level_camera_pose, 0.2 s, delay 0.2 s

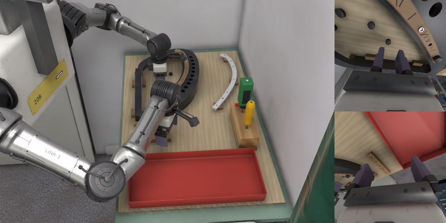R -20 917 860, 0 100 0, -33 0 -95, 94. L -49 996 1237, 0 100 0, 5 0 -100, 30. Base. Camera 1084, -1 69 72, 100 2 0
R495729465500600500467500405094 L488749559500600500505500400030 B500500500

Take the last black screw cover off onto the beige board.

L490745538500600500505500400034
